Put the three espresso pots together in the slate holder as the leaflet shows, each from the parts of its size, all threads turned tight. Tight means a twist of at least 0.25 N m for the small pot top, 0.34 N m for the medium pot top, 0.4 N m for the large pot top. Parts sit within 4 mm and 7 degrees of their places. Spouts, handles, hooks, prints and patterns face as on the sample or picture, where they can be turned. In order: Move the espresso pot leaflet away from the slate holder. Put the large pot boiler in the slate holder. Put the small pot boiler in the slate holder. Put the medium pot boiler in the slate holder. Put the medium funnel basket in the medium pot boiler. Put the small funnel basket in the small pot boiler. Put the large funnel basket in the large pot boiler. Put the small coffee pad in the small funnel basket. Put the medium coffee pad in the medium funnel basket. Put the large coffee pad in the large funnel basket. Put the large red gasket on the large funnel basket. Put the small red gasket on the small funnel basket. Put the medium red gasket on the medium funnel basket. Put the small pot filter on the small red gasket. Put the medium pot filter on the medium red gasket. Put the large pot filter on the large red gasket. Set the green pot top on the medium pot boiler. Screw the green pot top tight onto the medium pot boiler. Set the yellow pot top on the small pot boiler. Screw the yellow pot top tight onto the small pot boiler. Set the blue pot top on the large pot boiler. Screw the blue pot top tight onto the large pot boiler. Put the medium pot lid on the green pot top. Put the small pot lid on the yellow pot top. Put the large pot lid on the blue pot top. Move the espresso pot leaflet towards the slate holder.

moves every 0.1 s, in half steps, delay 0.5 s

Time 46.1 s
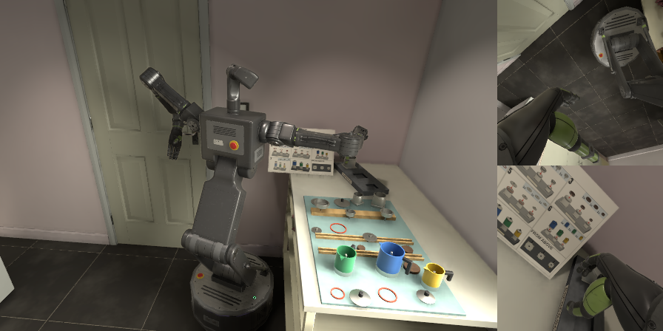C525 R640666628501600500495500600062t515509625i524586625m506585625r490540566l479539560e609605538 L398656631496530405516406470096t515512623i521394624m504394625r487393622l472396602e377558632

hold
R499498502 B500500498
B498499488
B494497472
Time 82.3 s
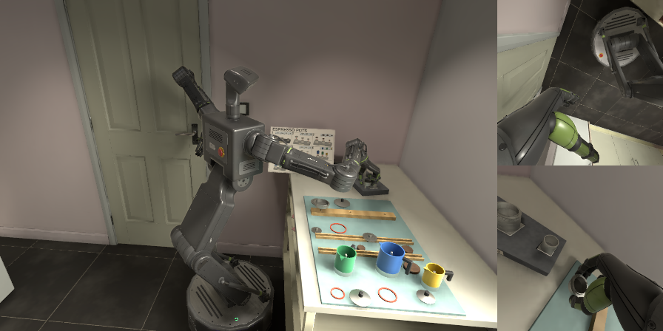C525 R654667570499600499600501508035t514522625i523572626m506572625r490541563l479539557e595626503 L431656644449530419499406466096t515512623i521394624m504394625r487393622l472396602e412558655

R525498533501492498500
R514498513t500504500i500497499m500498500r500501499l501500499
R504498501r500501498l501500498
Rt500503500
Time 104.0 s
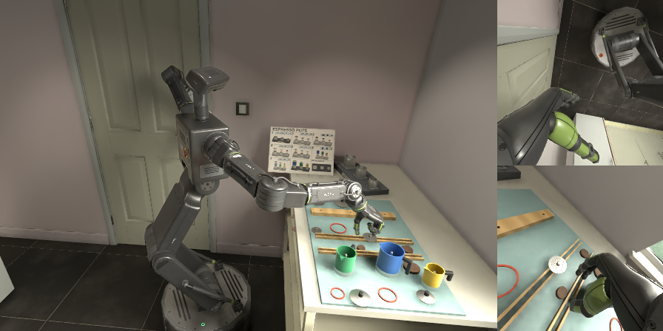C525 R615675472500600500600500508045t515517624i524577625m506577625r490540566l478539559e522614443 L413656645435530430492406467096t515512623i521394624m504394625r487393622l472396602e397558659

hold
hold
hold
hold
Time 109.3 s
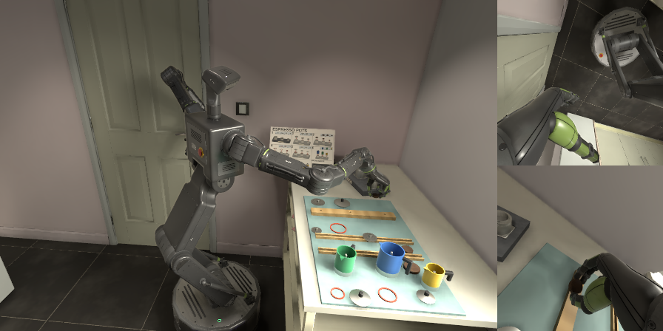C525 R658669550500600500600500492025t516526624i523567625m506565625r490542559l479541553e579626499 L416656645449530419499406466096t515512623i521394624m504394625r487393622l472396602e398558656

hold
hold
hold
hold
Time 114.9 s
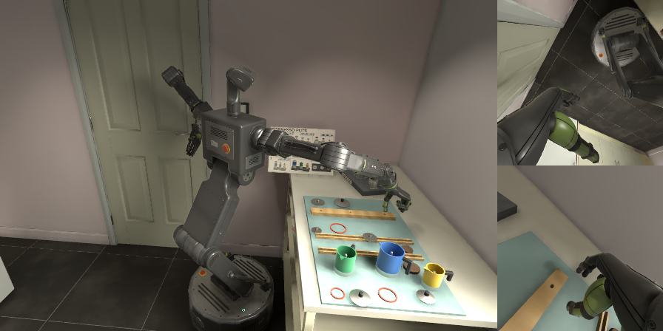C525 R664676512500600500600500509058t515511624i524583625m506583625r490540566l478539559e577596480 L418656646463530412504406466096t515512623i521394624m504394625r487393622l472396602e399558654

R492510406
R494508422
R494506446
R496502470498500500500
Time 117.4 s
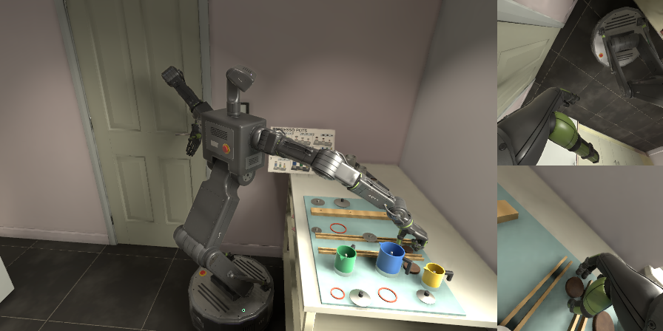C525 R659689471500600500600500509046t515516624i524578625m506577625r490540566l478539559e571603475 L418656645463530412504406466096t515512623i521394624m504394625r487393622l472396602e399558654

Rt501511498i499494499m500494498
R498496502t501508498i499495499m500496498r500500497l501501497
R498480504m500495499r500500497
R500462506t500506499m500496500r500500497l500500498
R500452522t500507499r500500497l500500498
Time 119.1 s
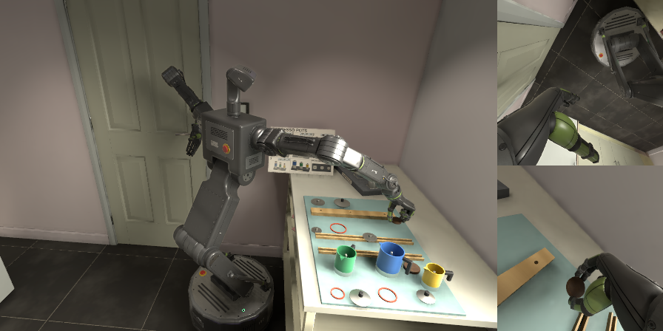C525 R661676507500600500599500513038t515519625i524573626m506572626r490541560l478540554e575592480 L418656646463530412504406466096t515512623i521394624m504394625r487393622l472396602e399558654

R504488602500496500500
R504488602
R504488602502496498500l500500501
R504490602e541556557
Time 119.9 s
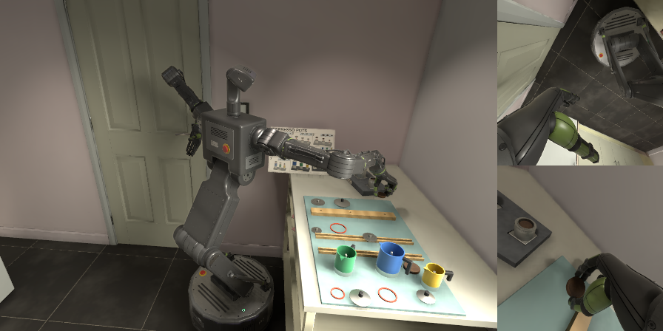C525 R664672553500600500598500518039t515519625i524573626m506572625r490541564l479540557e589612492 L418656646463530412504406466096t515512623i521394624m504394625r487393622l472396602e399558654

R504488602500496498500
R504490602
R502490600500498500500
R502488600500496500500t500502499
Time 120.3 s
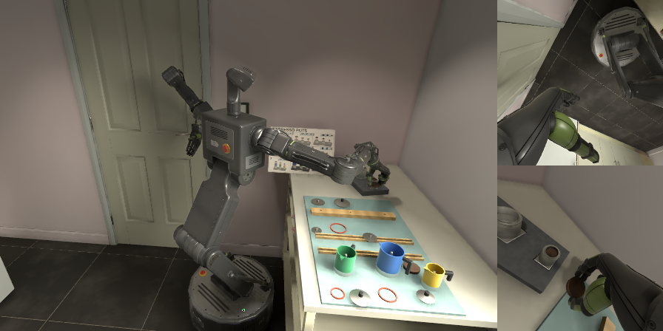C525 R665670576500600500598500521039t515519625i524573626m506572625r490540564l478540558e597624507 L418656646463530412504406466096t515512623i521394624m504394625r487393622l472396602e399558654

R504488600e512496595
R504490596500496498500
R503490588t500505500m500499500
R501492566502498500500t500508499i499497499m500497499r500501498l501500498
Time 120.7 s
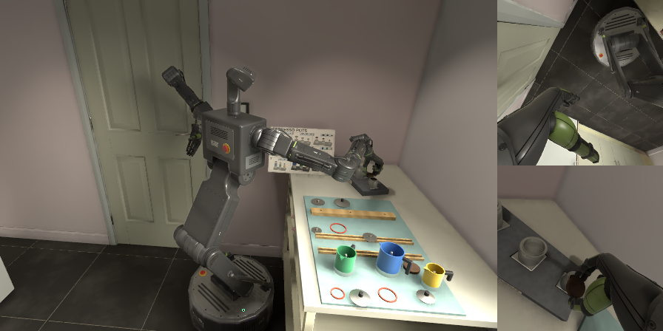C525 R666668598500600500597500523039t515519625i524573626m506572625r490540565l478540558e602629528 L418656646463530412504406466096t515512623i521394624m504394625r487393622l472396602e399558654

R499492542i499496499r500500497
R499496518r500500497l501500498
Rt501505500m500497500r500500497l500500498
Ri500497500m500498500r500501498
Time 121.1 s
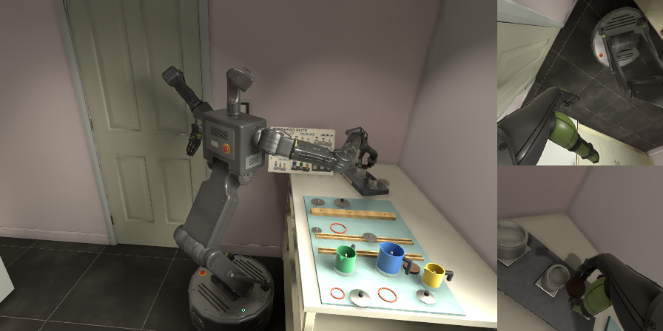C525 R667666620500600499597500525038t515519624i524573626m506572625r490540565l478540558e604628549 L418656646463530412504406466096t515512623i521394624m504394625r487393622l472396602e399558653

Rl500501499
Rt500504500i500498500
Rt500503499r500500501
R500498496m500499500l500499501
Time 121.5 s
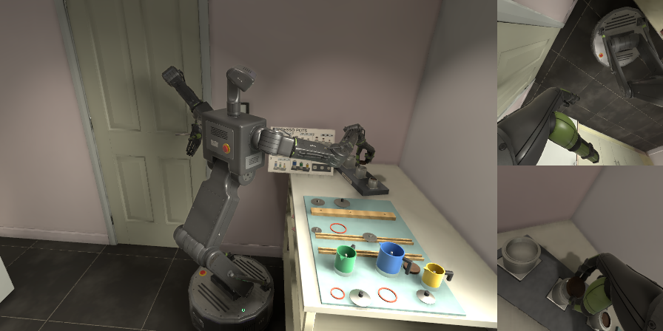C525 R668665626500600500597500526037t515520624i523572625m506572625r490540561l479540556e603627555 L418656646463530412504406466096t515512623i521394624m504394625r487393622l472396602e399558653

R500498494t500502499i500499499r500500502l500499502
R498498494
Rr500500502l501500502
Rt500505500i500498500
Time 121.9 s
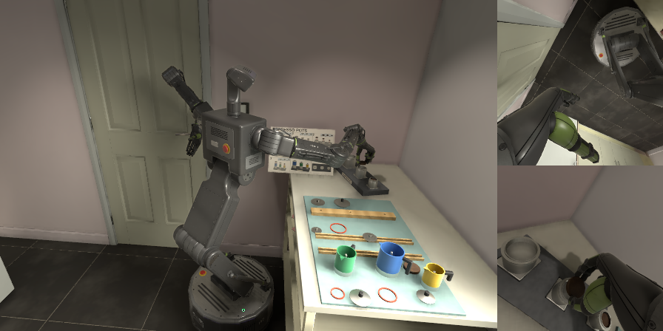C525 R668666626500600500597500526038t515519625i524573626m506572625r490541560l479541555e603627555 L418656646463530412504406466096t515512623i521394624m504394625r487393622l472396602e399558653

Rt500509499i499496500m500496499r500500499l500500499
R500500498t500510499i499495500r500500497l500500498
R502510498t500507499i499496499l500500498
R504518498t500505499i500497499m500497499r500500497l500501498
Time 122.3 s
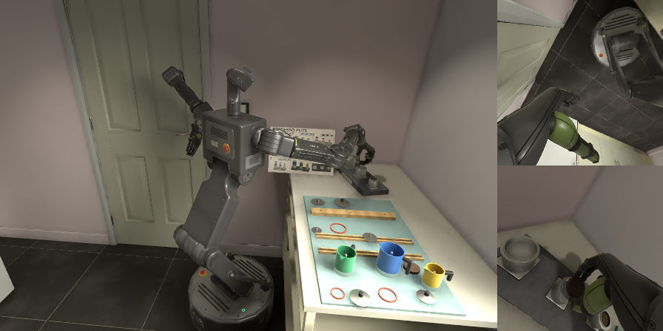C525 R667666625500600500597500526038t515519624i524573625m506572626r490541563l479540557e603628554 L418656646463530412504406466096t515512623i521394624m504394625r487393622l472396602e399558653

R502518498t500504499m500498499r499501498
R500514498t500503500i500498500r499501500
R498514496i500499500m500499500r500500502l501499501
R498512496t501504500i500498500
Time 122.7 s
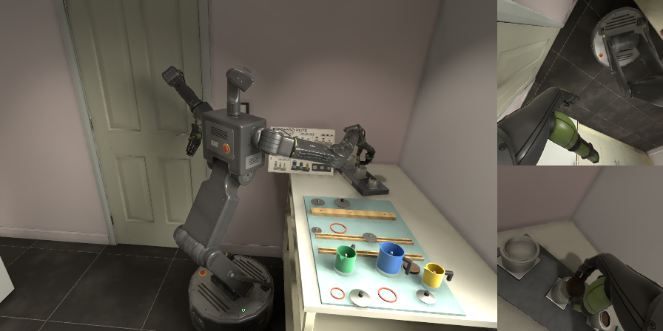C525 R668667625500600500597500526037t515520624i524572626m506572626r490541561l479540555e603628554 L418656646463530412504406466096t515512623i521394624m504394625r487393622l472396602e399558653

hold
Rt500503500i499499500r500500501l500500501
R500498500
Rt500502500r500500502l500500502
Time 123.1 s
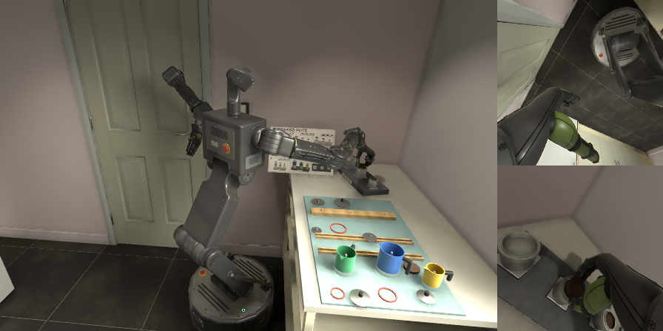C525 R668671625500600500597500526038t515519625i524572625m506572625r490541560l478540554e603630554 L418656646463530412504406466096t515512623i521394624m504394625r487393622l472396602e399558653

Rt500501500i500499500m500499500
Rr500500501
Rt500501500i500499500m500500499r500500499l500500499
Rt500499500i500502500m500502500
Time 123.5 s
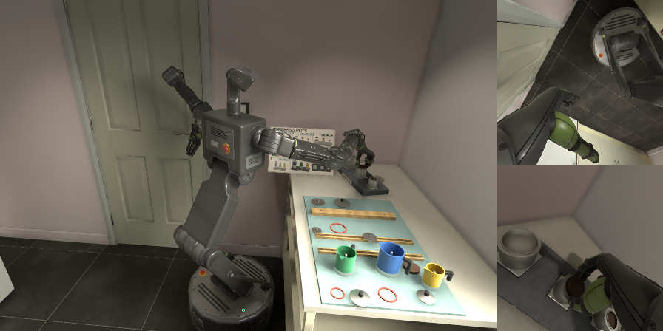C525 R668672625500600500597500526038t515519625i523573626m506572626r490541562l479540556e602630554 L418656646463530412504406466096t515512623i521394624m504394625r487393622l472396602e399558653

Rt500496500i500504500m500504500
Rt500494500i500507500m500507500
Rt500496500i500504500m500505500r500500502l500500502
hold
hold
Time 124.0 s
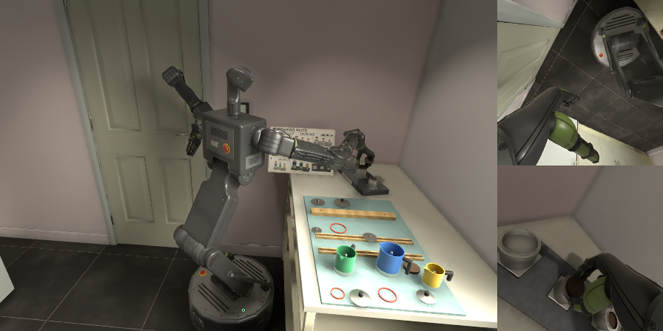C525 R668672625500600500597500526039t515519625i524573626m506572625r490541563l478540557e602630554 L418656646463530412504406466096t515512623i521394624m504394625r487393622l472396602e399558653

R498496498t500498500i500503500m500503500r500500502l501500501
R498494498l501500501
R500486496m500502500
R500470494r500500501
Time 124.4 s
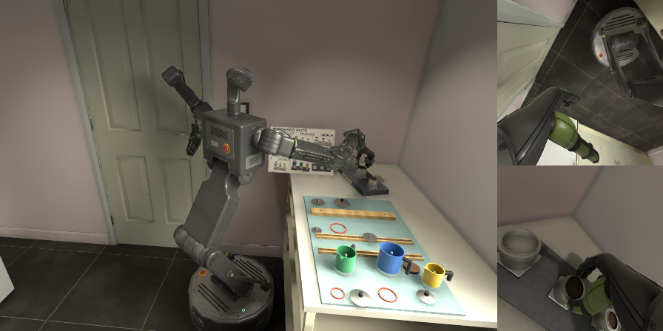C525 R668672625500600500597500526050t515514625i524579626m506579625r490541563l478540557e602630554 L418656646463530412504406466096t515512623i521394624m504394625r487393622l472396602e399558653

R499460484498498500500t500494500i500506500m500506500
R499458462498494500500
R501466438500490500500l500499501
R501482414502488500500
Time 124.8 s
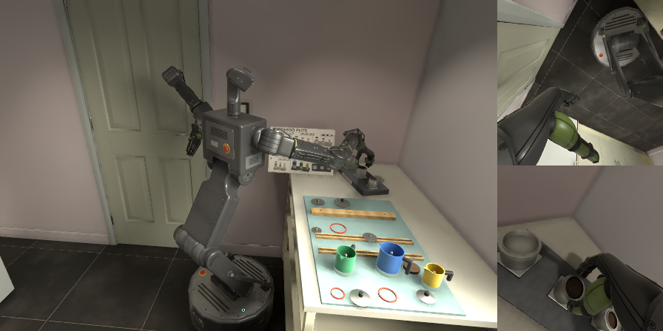C525 R668671625500600500597500526054t515512625i524582626m506582625r490541565l479540559e603630554 L418656646463530412504406466096t515512623i521394624m504394625r487393622l472396602e399558653

R500494400500486500500e498496398
R500498396500484500500e494486396
R499498396500484500500e486486399
R500498396500484500500
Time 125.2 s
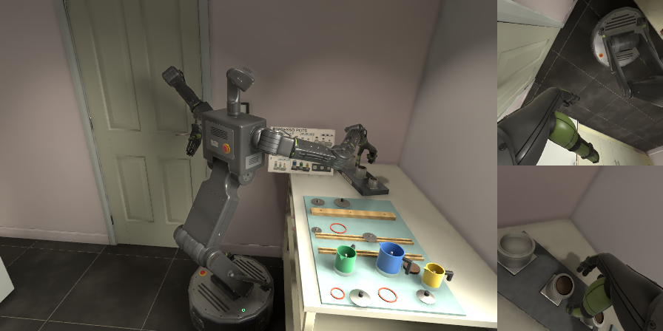C525 R668663618500600500595500530065t515507625i524587626m506587625r490541566l479539559e604627546 L418656646463530412504406467096t515512623i521394624m504394625r487393622l472396602e399558653

R500496398500484502500
R498496396500484502500
R498498396500484500500
R500498396500486500500
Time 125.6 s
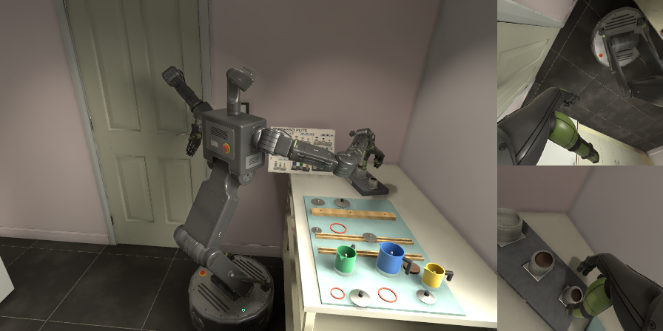C525 R668662595501600500591500541066t515506625i524587626m506587625r490541566l479539560e602626523 L418656646463530412504406466096t515512623i521394624m504394625r487393622l472396602e399557654

R500498396500486500500
R500498396500484500500
R500498398500484500500
R500498398500486500500
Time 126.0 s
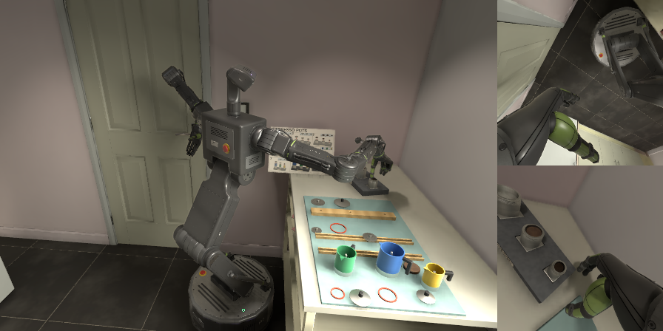C525 R668662572500600500586500552066t515506625i524587626m506587625r490541566l479539560e596620504 L418656646463530412504406466096t515512623i521394624m504394625r487393622l472396602e399558654

R500498398500484500500
R500498398500484500500
R500498400500484500500
R500498406500486502500
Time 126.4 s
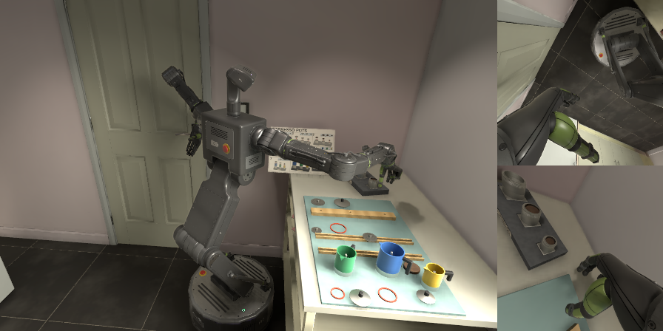C525 R668662549500600500579500561066t515506625i524587626m506587625r490541566l479539560e588610490 L418656646463530412504406466096t515512623i521394624m504394625r487393622l472396602e399558654

R499498418500486502500
R499498442498490500500
R499498466498494500500
R497498486
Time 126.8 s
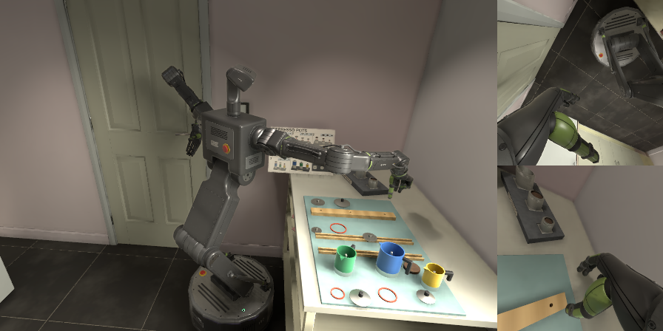C525 R668662526501600500571499570066t515506625i524587626m506587625r490541566l479539560e583601485 L418656646463530412504406466096t515512623i521394624m504394625r487393622l472396602e399558654

hold
hold
hold
hold
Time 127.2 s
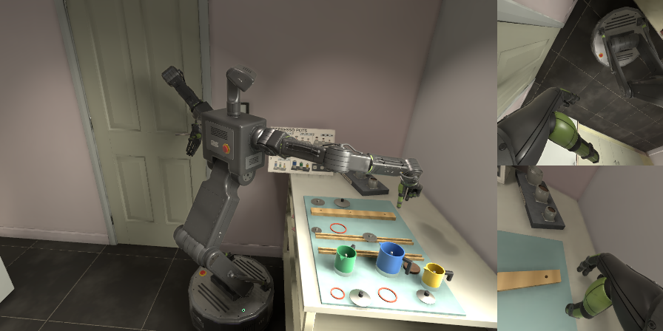C525 R668662512500600500566500575066t515506625i524587626m506587625r490541566l479539560e582601484 L418656645463530412504406466096t515512623i521394624m504394625r487393622l472396602e399558654

R500498504
R498498506
hold
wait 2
R500498502 B496496496
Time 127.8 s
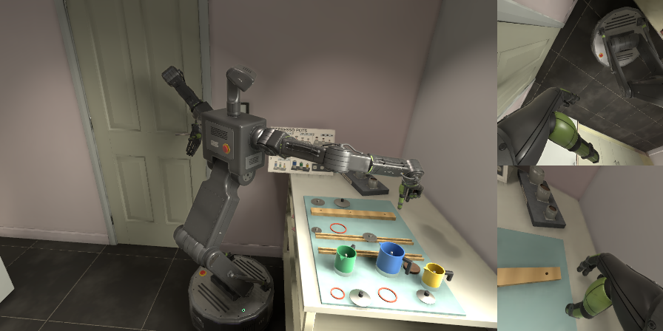C525 R668662512500600500566500575066t515506625i524587626m506587625r490541566l479539560e582601484 L418656646463530412504406466096t515512623i521394624m504394625r487393622l472396602e399558654

B486487486
B475476474
B466468465
B461465461
B461466462
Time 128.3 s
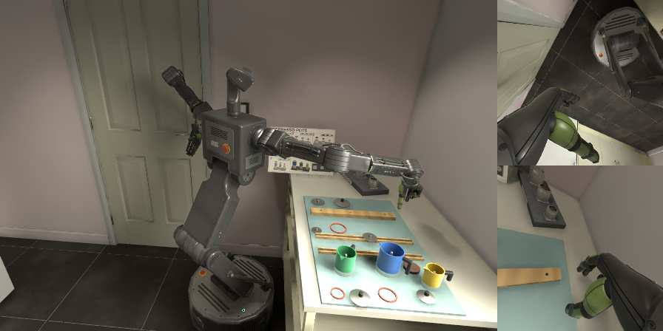C525 R668662512500600500566500575066t515506625i524587626m506587625r490541566l479539560e581601483 L418656646463530412504406466096t515512623i521394624m504394625r487393622l472396602e399558653

B468471467
B478479477
B490491489
hold
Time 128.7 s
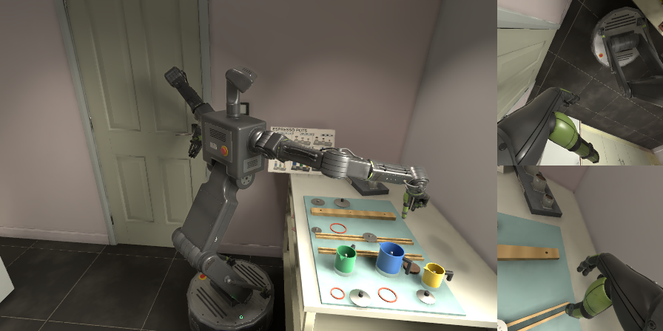C525 R661662480500600499572501569066t515506625i524587626m506587625r490541566l479539560e571601455 L424656635456530415501406466096t515512623i521394624m504394625r487393622l472396602e406557642

hold
hold
hold
hold
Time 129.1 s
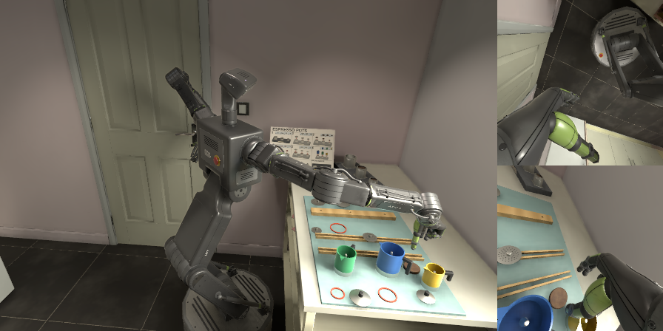C525 R651662446500600501578500563066t515506625i524587626m506587625r490541566l479539560e561601434 L428655621449530420498406466096t515512623i521394624m504394625r487393622l472396602e411558634

hold
hold
hold
hold
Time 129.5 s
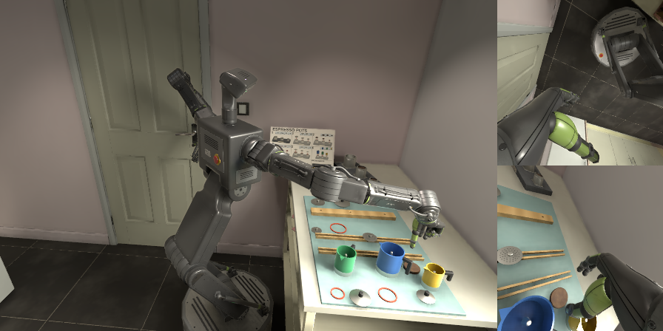C525 R651662449500600499578501563066t515506625i524587626m506587625r490541566l479539560e561601435 L429656624448529419499406467096t515512623i521394624m504394625r487393622l472396602e410557634

R501516502
R501540498
R503564497500498500500
R503576497
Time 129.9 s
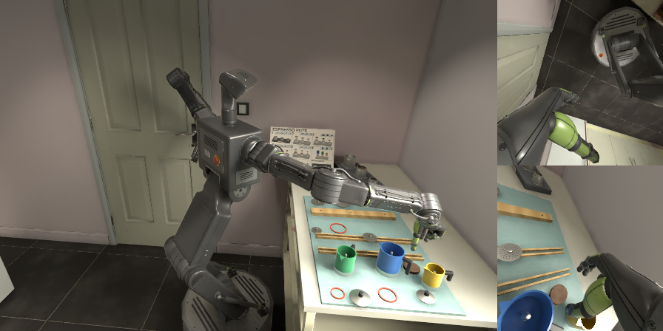C525 R651662448500600500578500563066t515506625i524587626m506587625r490541566l479539560e561601435 L428656622448530420498406466096t515512623i521394624m504394625r487393622l472396602e410558634

R502566499499498498500
R499544498499498498500
R499520498
hold
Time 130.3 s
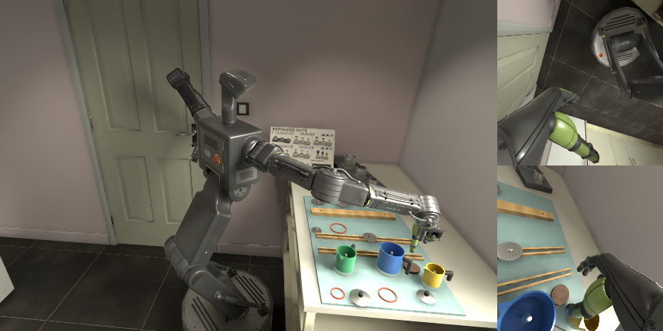C525 R651668448500600500578500563066t515506625i524587626m506587625r490541566l479539560e563604436 L428656623448530420498406466096t515512623i521394624m504394625r487393622l472396602e410558634

hold
R499496502
hold
R499500502
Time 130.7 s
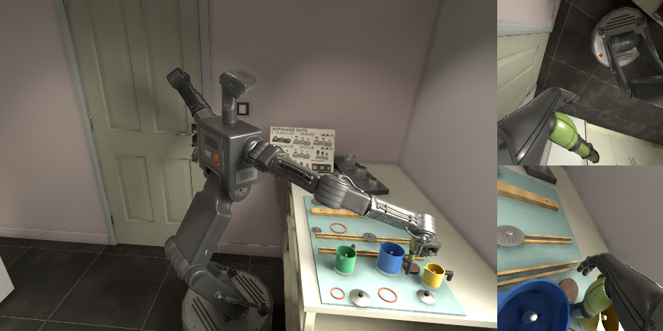C525 R652681447500600500577500564066t515506625i524587626m506587625r490541566l479539560e566608438 L429656623448530420499406466096t515512623i521394624m504394625r487393622l472396602e410558634

R498510501
R498520501t500501500i500498500m500498500
R500524500i500499500l500501499
R500524500i500497500m500495500l500501500
R499522502t500508500i500496500m500495500
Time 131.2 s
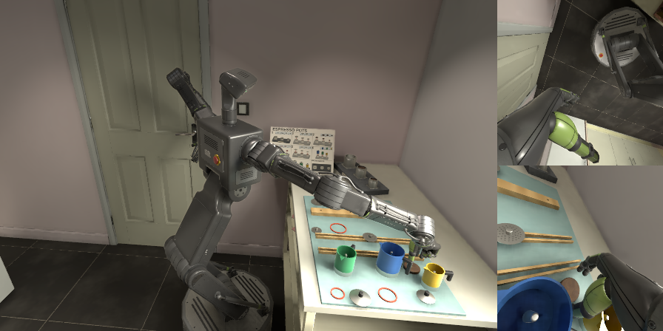C525 R652681447500600500577500564066t515506625i524587626m506587625r490541566l479539560e566608438 L428656623448530420499406466096t515512623i521394624m504394625r487393622l472396602e410558634

R499516502i500496500m500495500
R499508502t500501499i500496500m500496500
Rt500502499i500496500
Ri500498500
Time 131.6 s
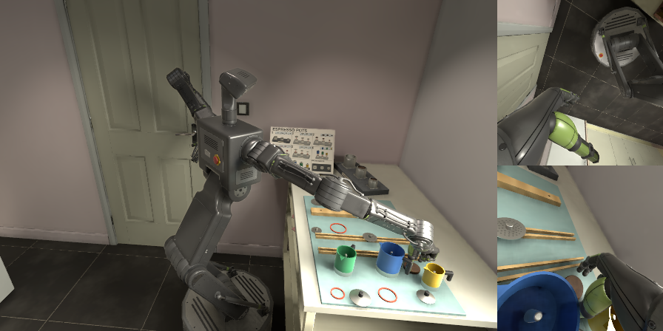C525 R652687447500600500577500564063t515507625i524586626m506585625r490541566l479539559e567611439 L428656623448530420499406466096t515512623i521394624m504394625r487393622l472396602e410558634

Rt501508499i500497499m500496499r500500498l500500498
Rt501512499i500495499m500494498r500500497
Rl501500497
Ri499494500m500494499r500500497
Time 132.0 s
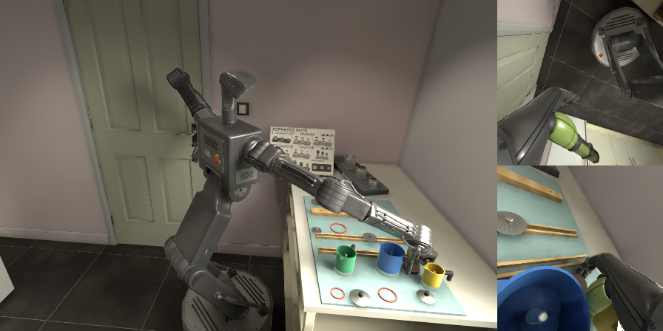C525 R652689447500600500577500564053t515512624i524581626m506579625r490541566l479540560e568612440 L428656623448530420499406466096t515512623i521394624m504394625r487393622l472396602e410558634

Rt500508500i499496500m500495500r500500497l501501498
Rt500506500i500497500m500496500l500500498
R500496500t500504500i500498500m500497500r499500497l500500498
Rt500503500r499501498l500500498
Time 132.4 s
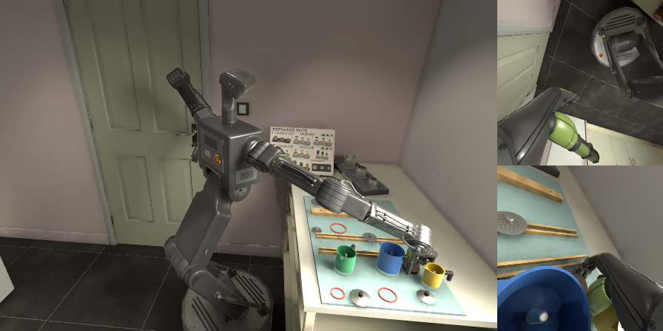C525 R652689447500600500577500564049t515515624i524579625m506578625r491541563l479540558e568612440 L428656623448530420499406466096t515512623i521394624m504394625r487393622l472396602e410558634

Ri500499500m500498500r500501500l500501500
Rt500502500r500501502l500500501
Rm500499500r500500502l500499502
R498488501r500500502l500499502
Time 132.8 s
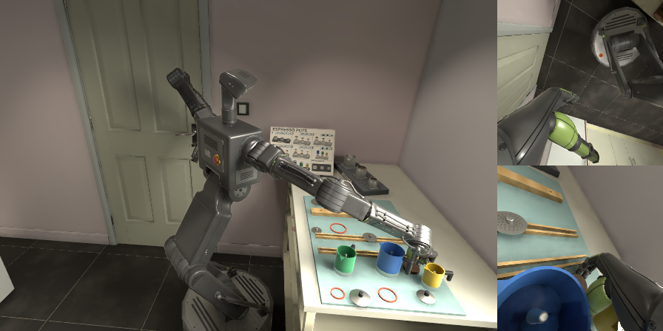C525 R652689447500600500577500564049t515514625i524579625m506578625r490540560l479540555e568612440 L428656623448530420499406466096t515512623i521394624m504394625r487393622l472396602e410558634

R498472501r500499502
R499452502l501500501
R499436502l501500501
R500432508r500500501
R502434516
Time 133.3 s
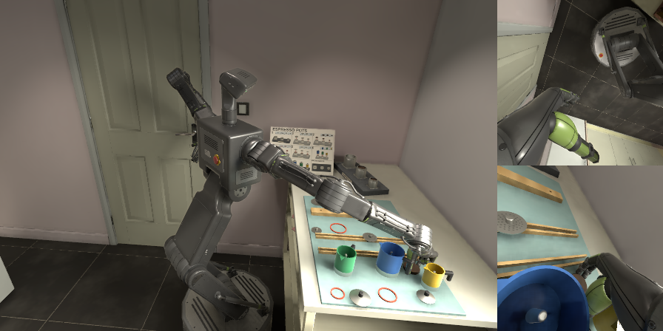C525 R652689447500600500577500564050t515513625i524579625m506578626r490541561l478540556e568612439 L428656623448530420499406466096t515512623i521394624m504394625r487393622l472396602e410558634

R508446537
R512464563
R516480585501502502500
R519488596
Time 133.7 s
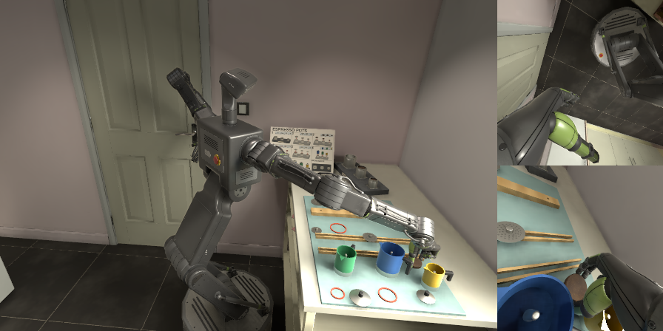C525 R652678446500600500577500564050t515513625i524579625m506578626r490540563l479539557e565606437 L428656623448530420499406466096t515512623i521394624m504394625r487393622l472396602e410558634

R520492602500502500500
R519492603
R519490603501504498500
R518492601
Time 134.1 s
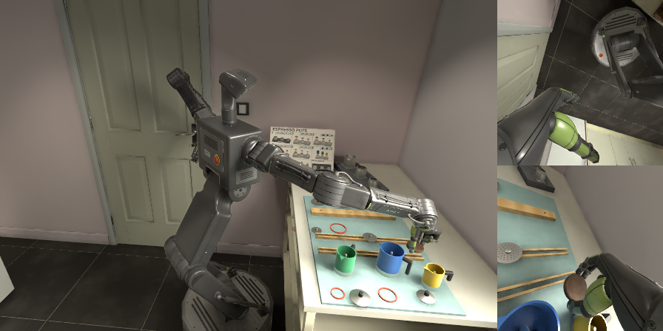C525 R654669456500600500577500564050t515513625i524579625m506578626r490540564l479539557e565606437 L428656623448530420498406466096t515512623i521394624m504394625r487393622l472396602e410558634

R520492600500502500500
R520492600500502500500
R520492600500504500500
R518492601e540520558
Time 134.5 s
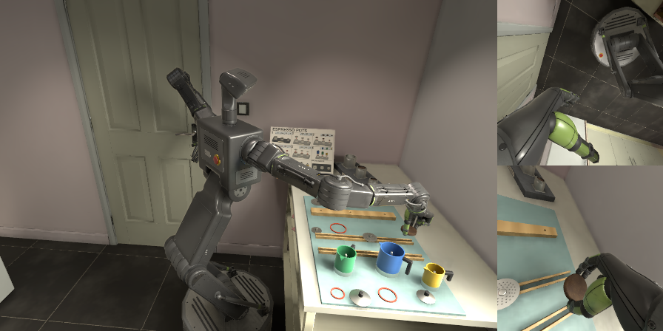C525 R659667479500600500578501563050t515513625i524579625m506578626r490540564l479539557e571612442 L429656623448530420499406466096t515512623i521394624m504394625r487393622l472396602e410558634

R518492599500502500500
R518492599499502498500
R518492601
R518490601500502500500
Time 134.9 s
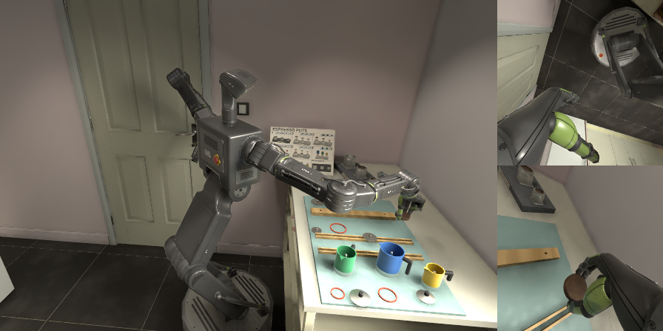C525 R663666501500600500579500561050t515513625i524579625m506578626r490540564l479539557e580620453 L429656623448530420499406466096t515512623i521394624m504394625r487393622l472396602e410558634

R517492597500504500500
R515494591
R513492575
R509494551
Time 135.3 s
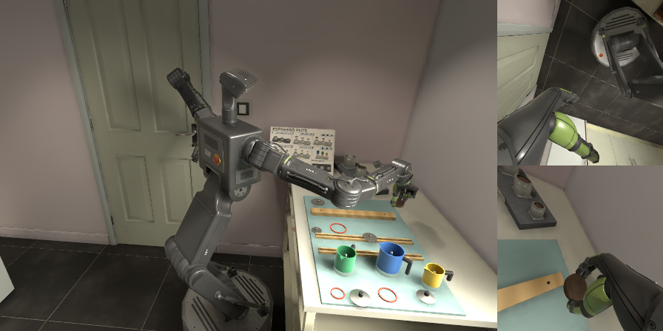C525 R668665523500600500580500559050t515513625i524579625m506578626r490540564l479539557e588624468 L429656623448530420499406466096t515512623i521394624m504394625r487393622l472396602e410557634

R503496528
R501496510502502499500
hold
hold
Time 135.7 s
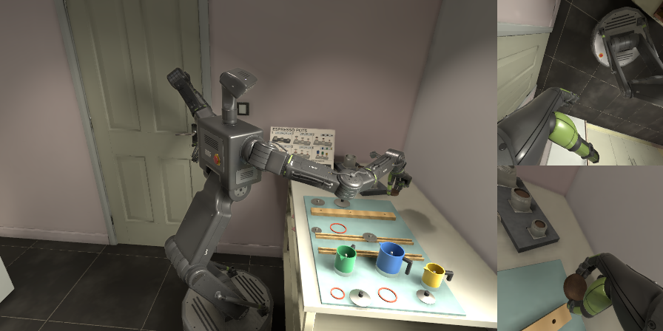C525 R672663544500600500582501558050t515513625i524579625m506578626r490540564l479539557e594624486 L429656623448530420499406466096t515512623i521394624m504394625r487393622l472396602e410557634

hold
hold
R498498499
R497500495
